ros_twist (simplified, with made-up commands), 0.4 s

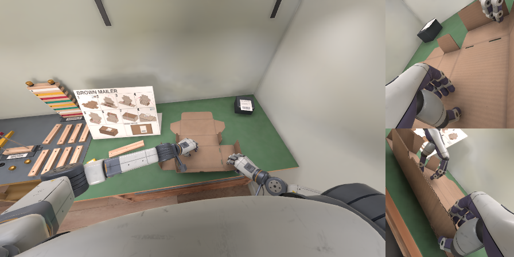R 323 -251 35, 41 17 -90, 73 52 43, 30, tips 15 24 124, 21 69 126, 4 69 125, -12 70 122, -28 72 109. L 437 -56 23, 11 -18 -98, -51 84 -21, 30, tips 15 -25 124, 21 -69 125, 4 -70 126, -12 -70 122, -28 -72 109. Base. Head -9 54. Camera 119 -11 704, 58 -9 -81, -15 -99 0

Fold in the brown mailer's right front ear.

right_twist: {linear: {x: 0.061, y: 0.036, z: 0.027}, angular: {x: -0.38, y: -0.04, z: 0.56}}
right_gripper: {position: 0.030}
right_thumb: {thumb_x: 0.000, thumb_y: 0.000, thumb_z: 0.000}
right_index: {index_x: 0.000, index_y: 0.000, index_z: 0.000}
right_middle: {middle_x: 0.000, middle_y: 0.000, middle_z: 0.000}
right_ring: {ring_x: 0.000, ring_y: 0.000, ring_z: 0.000}
right_little: {little_x: 0.000, little_y: 0.000, little_z: 0.000}
left_twist: {linear: {x: 0.000, y: 0.000, z: 0.000}, angular: {x: 0.00, y: 0.00, z: 0.00}}
left_gripper: {position: 0.039}
left_thumb: {thumb_x: 0.000, thumb_y: 0.000, thumb_z: 0.000}
left_index: {index_x: 0.000, index_y: 0.000, index_z: 0.000}
left_middle: {middle_x: 0.000, middle_y: 0.000, middle_z: 0.000}
left_ring: {ring_x: 0.000, ring_y: 0.000, ring_z: 0.000}
left_little: {little_x: 0.000, little_y: 0.000, little_z: 0.000}
cmd_vel: {linear: {x: 0.000, y: 0.000}, angular: {z: 0.000}}
head: {pan: 0.00, tilt: 0.00}
